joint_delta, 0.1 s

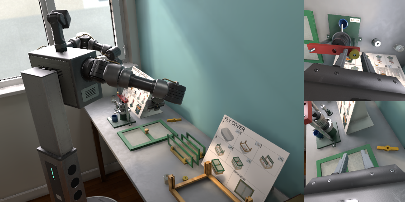R joints 51 63 -79 116 -31 -15 -112, 477 -249 146, 39 55 -74, 82 -58 0, 40. L joints 96 7 -112 92 -69 5 137, 516 69 199, 1 0 -100, 60 80 0, 42. Torso joints 853. Base. Camera -925 -1329 1002, 72 56 -41, 58 -81 -7

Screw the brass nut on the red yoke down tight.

L504499493501507504439480 B500500500
